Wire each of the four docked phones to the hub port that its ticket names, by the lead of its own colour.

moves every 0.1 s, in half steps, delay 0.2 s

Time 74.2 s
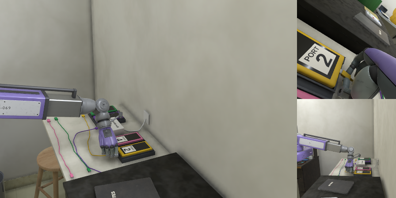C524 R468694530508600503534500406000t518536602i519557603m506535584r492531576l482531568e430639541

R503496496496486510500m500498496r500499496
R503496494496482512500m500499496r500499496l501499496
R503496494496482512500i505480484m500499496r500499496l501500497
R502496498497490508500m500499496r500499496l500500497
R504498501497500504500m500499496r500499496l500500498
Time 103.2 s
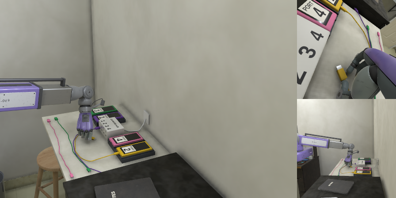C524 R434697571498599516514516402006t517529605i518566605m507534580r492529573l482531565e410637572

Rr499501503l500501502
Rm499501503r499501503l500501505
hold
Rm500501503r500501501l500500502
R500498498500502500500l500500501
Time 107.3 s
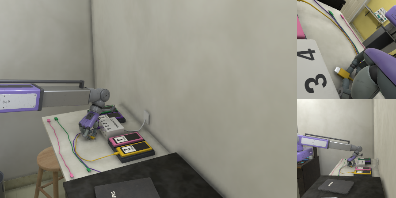C524 R434699573497600495451494413000t518534603i519560604m507535583r491531575l483531566e429644584

Rm500499496r500499496l501499496
Rm500499496r500499496
Rm500499496r500499496l500500498
Rm500499496r500499496l500500498
hold
Rm500500497r500500496l500501499
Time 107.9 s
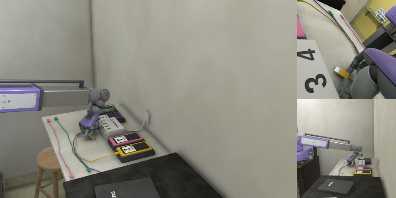C524 R434698573497600495451494413000t518535603i519560604m507532574r492528569l484530559e429644584

hold
R498496498502500498500t501513492i503485490m500501498r500500497l500501499
R496486497505496495500t501514492i503484490m500501498r500500497
R496478497506488491500
R496476499508478489500m500500499
R496482501510470489500
R495486503508466489500
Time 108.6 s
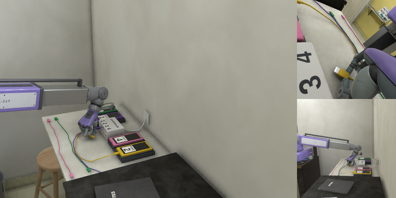C524 R434696573501600497454498411000t518535604i520560604m507533570r492528565l483531556e426641583

R497490506507464491500
R497492508507462491500
R499492508507462493500
R499494506507462493500
R501496506507462493500
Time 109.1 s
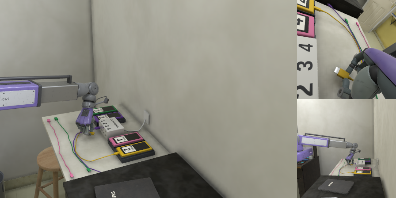C524 R434693575508599506482507402000t518535604i520560604m507533570r492528565l483531556e414637581

R499496506507462495500
R501496506505464495500
R505498507505464495500
R509502506505462497500
R513506506502464498500
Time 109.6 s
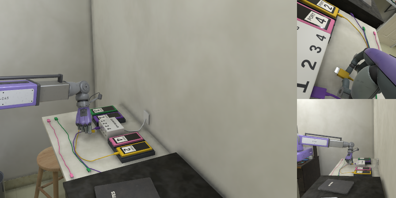C524 R434693578510598514516513402000t518535604i520560604m507533570r492528565l483531556e405635578

R514508504500470498500
R512506504500476500500
R506504501500484500500
Rt502514491r500501498
hold
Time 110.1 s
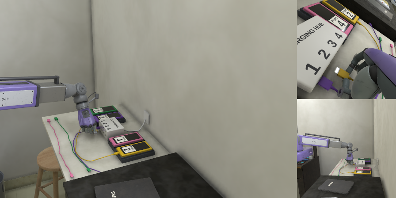C524 R436694580506598518543514411000t518535604i520560604m507533570r492528565l483531556e402636575

hold
R506498499t502517489i503482488
R512500502502502502500i503482487
R512500502
R510498502502500500500
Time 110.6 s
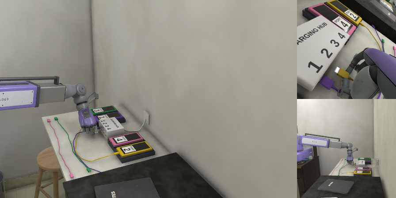C524 R437695580506598518546514412000t518535604i520560604m507533570r492529564l483531556e402636575

R506498501
R506498501
hold
R504498501
hold
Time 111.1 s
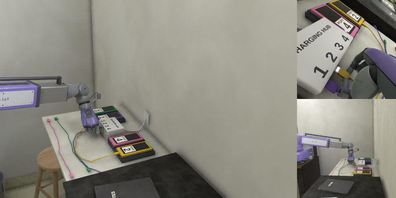C524 R439695581505598519545515412000t519535604i519560604m507533570r492529564l483531556e405636575

R502498498
R504498499
hold
R506498501
hold
hold
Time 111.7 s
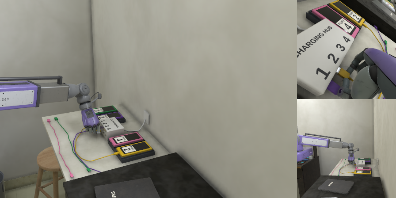C524 R440695581505598519545515412000t518535604i519560604m507533570r492529564l483531556e406636576

hold
R502500500
R500498498
R498498498
R496498497
R492498497
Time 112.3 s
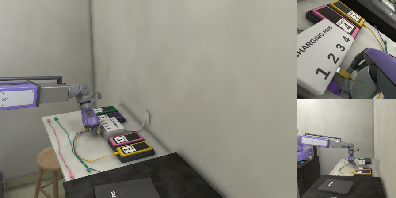C524 R440695581506598519545515412000t518535603i519560604m507533570r492529564l483531556e406636576

R493498495
hold
hold
hold
R500498498502498502500
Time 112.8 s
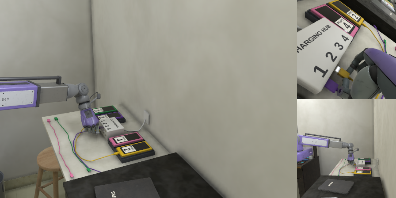C524 R439695581505598519545515412000t518535603i519560604m507533570r492529564l483531556e405636575

R500498498501494504500
R500498498501494506500
R500498498501494504500
R503498496502496502500
R501498496
hold
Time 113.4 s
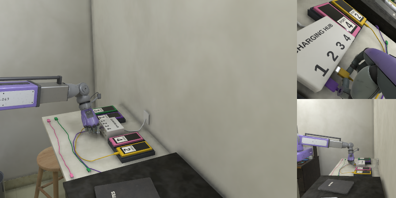C524 R439695581502598520547517414000t518535603i519560604m507533570r492529564l483531556e405636575

hold
R502498500
hold
R504498501
hold
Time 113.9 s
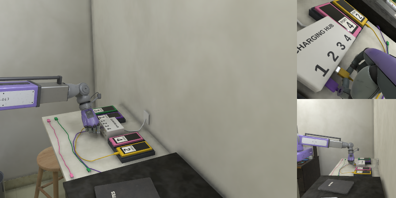C524 R439695581501598520549517414000t519535603i519560604m507533570r492529564l483531556e406636574

R504498499
hold
R504498499
R504498501
R504498501
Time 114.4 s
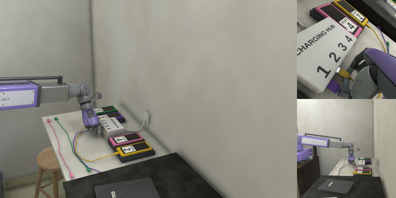C524 R440695582501598520548517414000t518535603i519560604m507533570r492529564l483531556e406636575

R504498501
hold
R504498501
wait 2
R506498501t502521485i505478483
R506498503500502500500t503522484
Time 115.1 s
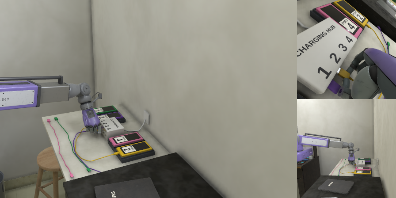C524 R440695582501598520548517414000t517536603i519560604m507533570r492529564l483531556e407636575

R506498503i505477482
R507498505500502500500
hold
R509498506500502500500
hold
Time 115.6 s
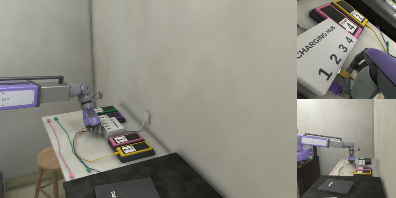C524 R441695582501598520547517413000t516537603i519560605m507533570r492529564l483531556e408636576

R507500505
hold
hold
R507500505500500500500t506522484i506475479
R509500507500502500500t506522483i506475478
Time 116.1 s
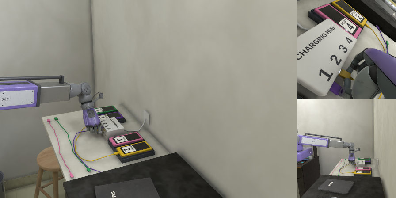C524 R441695582502598520546517413000t515537603i519560605m507533570r492529564l483531556e408636576

R511500508498504500500t506523483
R511500510498504500500i507475477
R511500510498504500500
R513500510498504500500
hold
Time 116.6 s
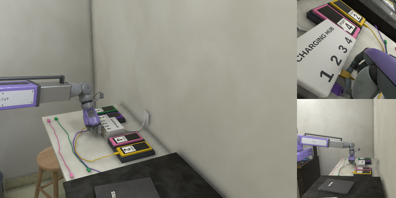C524 R441694582503598519543516411000t514537602i518561605m507533570r492529564l483531556e408636577

R511502510
hold
hold
R509502507496502499500
R507502507494506499500
R507502509492508499500
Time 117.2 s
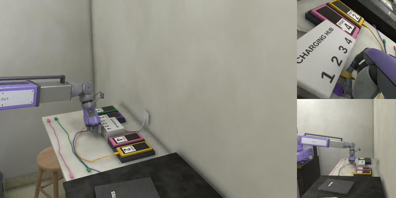C524 R441694582504598518541515410000t513538602i518561605m507533570r492529564l483531556e409636578

R507502509492508499500
R505502507492510497500
R505502507492508497500
R505502507494506499500t508521485
hold
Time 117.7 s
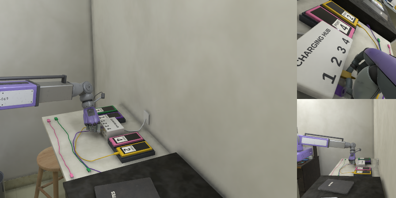C524 R441694582508599512534509406000t513538601i518561605m507533570r492529564l483531556e409637582

hold
R500502502504494503500t508519487i506474478
R496500497508488503500t508518489i506476481
R491500493512484504500t507517490i506477482
R487498490512486504500t505516490i505478483
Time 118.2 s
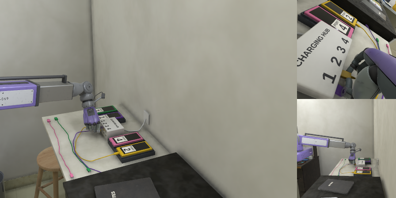C524 R441694582507599512534509406000t514538602i519561605m507533570r492529564l483531556e409637583

R484496485508498503500t505516490i505479484
R486496486502512502500t504515490
R488498484498526500500t504515491i505479485
R489498482496534499500
R489498482494538499500
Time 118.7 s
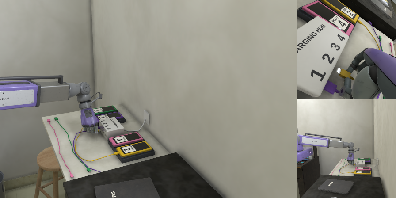C524 R438694580505598518535515407000t515537602i518561605m507533570r492529564l483531556e406636577

R491500482494540501500
R492502485494542501500
R494502485494542501500t503514492i504480486
R494502487493540503500
R496502487493540503500
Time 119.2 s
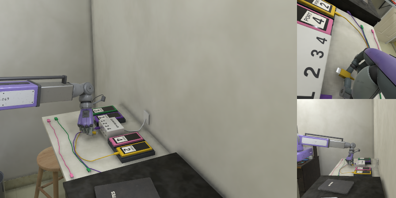C524 R436695576510599511501511401000t515537602i518561605m507533570r492529564l483531556e410637579

R498502489495540503500
R500502490495540503500
R499504492495536503500
R499506492495530503500
R499510494498520502500
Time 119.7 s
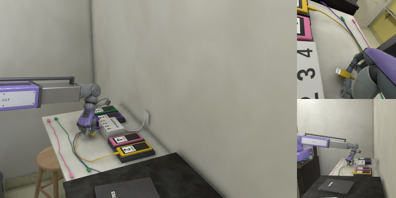C524 R435695573510599502466505406000t515537602i520561605m507533570r492529564l483531556e418639582

R499510496500512502500t503511495i502484490
R501506496t501504498i501494497r500500499
Rt500499500i500501500r500499500
Rr499500500
R498498498t500498500r500500499
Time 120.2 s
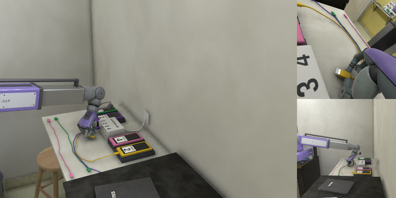C524 R435698573509600499453503412000t515537602i520562606m507533570r492529564l483531556e423641582

Ri500500499r500501500
Rt500497500i500502499
Rt501494501i499504500m500500505r500500503l500500503
Rt502492502i499504500m500501510r499501507l500500505
Rt502496501i498502500m500502511r499501506l500501510
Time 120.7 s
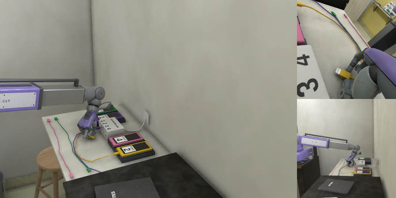C524 R435698573509600499454503412000t515534602i520565605m507533570r492529565l483531557e423641582

Rt502499501i499500500m499502510l500500506
Rm499503508r500501503l500500506
Rm499501504r500501503l500500505
Rm500501503r500501503
Rm500501502r500501503
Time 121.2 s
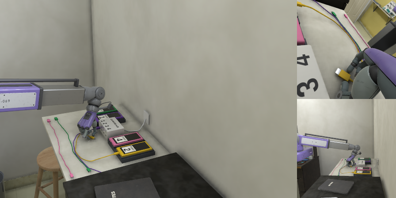C524 R435698573509600499454503411007t517529604i518567605m506535584r492530573l482531565e423641582

Rl500501502
Rr500500502l500501502
R496498499
R491496503l500501502
R489496502
R489496502
hold
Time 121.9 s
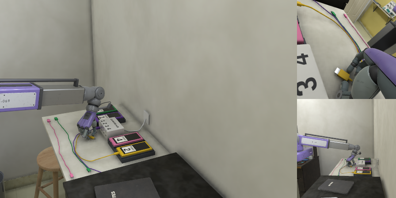C524 R435698573509600499454503411007t517529604i518567605m506536586r492532578l482532570e422641582

hold
hold
R500500500500502500500t500501500i500498499
R498500500500504498500
R498502500500506498500t501504499i501495498m500500499r500499498l501500499
R498502500502506498500t500502500i500497500m500500501r500500499l501500500
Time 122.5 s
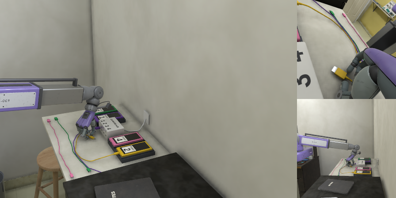C524 R433697574509600499454503412007t517529604i518567605m506536587r492532578l482532571e421641583

R498500500502504500500t500502499i500497499m500500499
Rt500506498i501494498m500499496r500499496l501500498
Rt500500501i500501500m500501500r499500500l500500501
R500498498t500501500i500497499m500500501r500500499l500501500
Rt500498501i500500501m500501503r500500501l500501502
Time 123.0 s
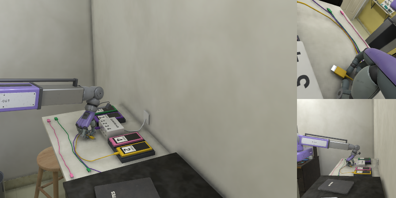C524 R433698574510600499450504414001t518533603i518562604m506536585r492531578l482532570e421641583

Rt500503500i501496500
Rt500504501i501496500
Ri500496499
Rt500503500i500496499
Rt500503500i500496499
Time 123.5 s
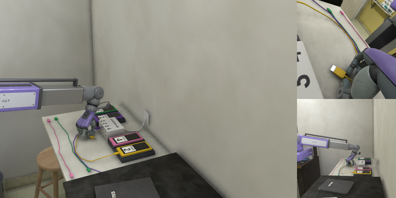C524 R433698574510600499450504414000t518535604i519558604m506536587r492531578l482532570e422641583

hold
Rt500499499i500499499
Rt500504497i501495497m500499498r500499498l501499499
Rt501508494i502491494m500498496r500499496l501499496
Rt501511494i502490494m500498496l502499496
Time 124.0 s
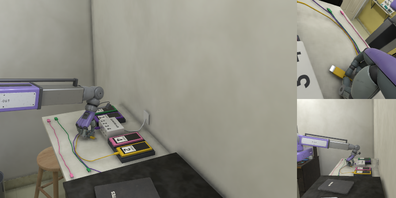C524 R433698574510600499450504414000t518538605i519555603m506536587r492531578l482533570e422641583

Ri502491494m500498496r500499496l502499496
Rt501510494i502491494m500498496r500499496l502500496
Rt501507496i501494496m500498496r500499496l501499496
Rt501504498i501496498m500499496r500499496
Rt500504498r500499496l500500499
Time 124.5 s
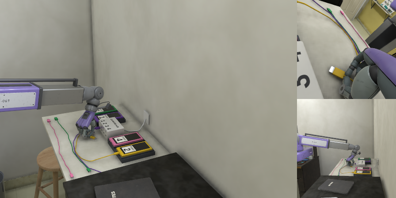C524 R433698574510600499450504414000t518540603i520553602m506534581r492530574l483531565e422641583

hold
Rm500501500r500501499l500501502
hold
hold
R498490498501496496500
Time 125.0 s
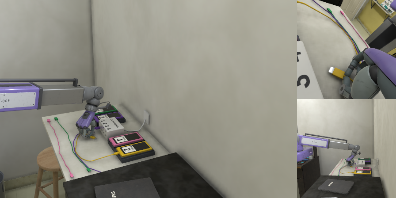C524 R433698574510600499450504414000t518539604i520553603m506533578r492529570l483531562e422641583

R498482498501488494500m500500501r499500500l500500502
R500480500501480492500
R502484500503474492500
R502488502503472494500r500500499
R500490502505474495500r500500498l501500500
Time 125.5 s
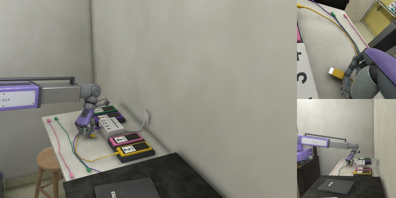C524 R433696575513599501457506410000t518539604i520553603m506534579r492530572l483531563e418639583

R502494502505476497500m500500498r500500496l501500499
R502494500505476497500m500500497l501500498
R502496502505472497500m500499497r500499496
R502496502505468495500m500499497r500500496l501500499
R504496503507464493500
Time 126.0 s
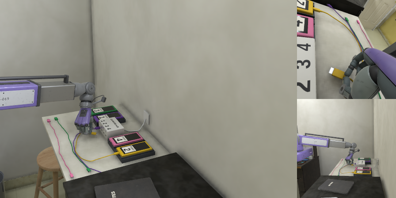C524 R433694576516598508481511402000t518539604i520553603m506534577r492530570l483531562e412637581

R504496503507462493500
R502498502509462495500
R502500502509464495500
R504502503509464495500
R504502503507466495500
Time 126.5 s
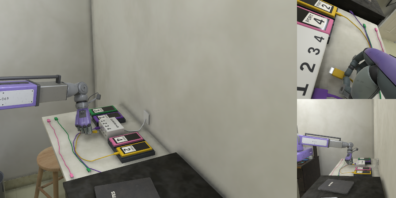C524 R434694578516597519513517402000t518539604i520553603m507533575r492530568l483531560e404635576

R502500500507474497500
R500500498506482499500
R500500498
hold
hold
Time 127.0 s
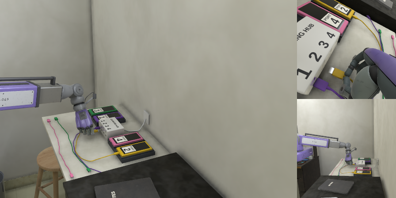C524 R435694579512595528536522409000t518539604i520553603m507533574r492530568l483531560e399635570

hold
R510498502500502500500
R517500505500504500500
R517500507
hold
R504498501
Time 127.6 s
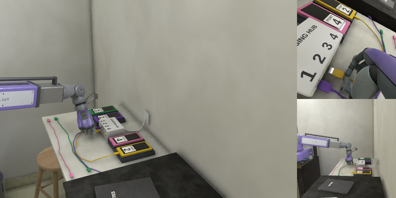C524 R437694580513595528534522409000t518539604i520553603m507533574r492530568l483531560e401636571

R502498498
R504498499
hold
R504498499
hold
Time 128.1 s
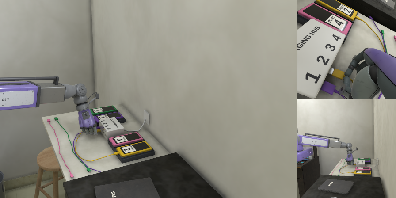C524 R438694580513595528534522409000t517539604i520553603m507533574r492530568l483531560e402636572

R504500501
hold
Rm500501501r500500499l500500502
Rm500501502
Rm500501503r500500501l500500503
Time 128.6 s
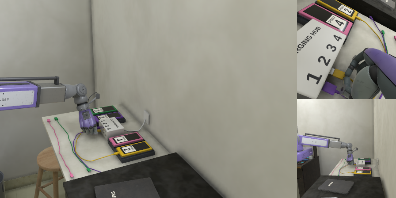C524 R438695581513595528534522409000t517539604i520553603m506533575r492530568l483531561e403636572

Rm500500503
Rr500500502l501501503
R502498498502500500500m500500502
R504500501506500501500
R504500501506498503500
R504500501506498503500
R506500499506498503500
R506500501508498501500
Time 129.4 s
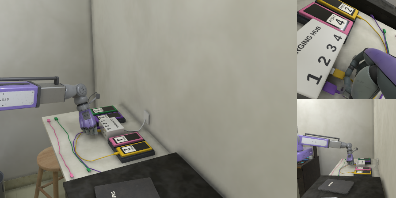C524 R438695581512595530534525409000t516539604i520553602m506533579r492530571l483531563e403636571

R506500501
hold
hold
R506500503502500502500
R508500503
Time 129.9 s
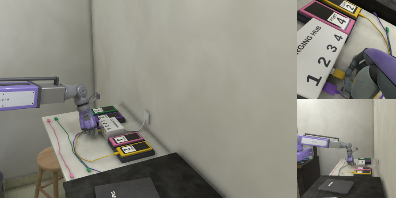C524 R439695581511593534535529411000t516540604i520553602m506533579r492530571l483531563e404635569

hold
R510500504502498500500
hold
R509500506502498500500
hold
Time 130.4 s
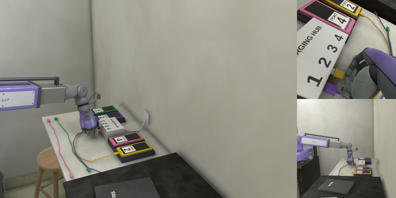C524 R439695581510593535535530411000t516540604i520553603m506533579r492530571l483531563e405635569

R511500506502500500500
hold
hold
hold
hold
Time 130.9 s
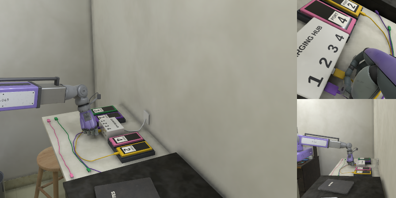C524 R439695581510592537535531412000t516540603i520553603m506533579r492530571l483531563e405635569

R513498506
R515498506
hold
R515500506500498502500
R513500506
R513500506
R513500506
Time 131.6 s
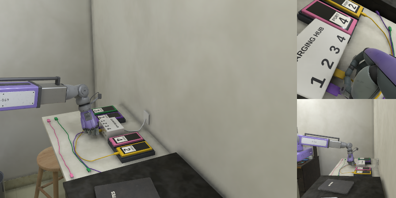C524 R440695582510592537535532412000t516540603i520553603m506533579r492530571l483531563e406635569

hold
R515502506
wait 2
R506502503t501503499i500497498m500501501r499500500l500500502
R498502500t502499500i500502500m500501504r499501503
R498502498t502495502i499507502m500502507l500500502
